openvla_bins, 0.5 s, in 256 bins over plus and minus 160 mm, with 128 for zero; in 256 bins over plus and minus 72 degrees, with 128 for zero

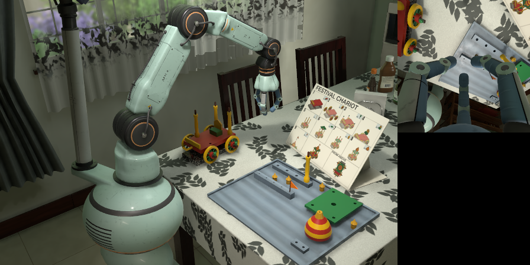R 265 -91 1619, 7 87 48, 61 35 -71, 28, tips 0 -22 147, 19 11 147, -19 11 147. Base. Camera 961, -6 -88 -47

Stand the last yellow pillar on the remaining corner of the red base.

202 173 57 127 129 130 51 128 128 128 128 128 128 128 128 128 128 128 128
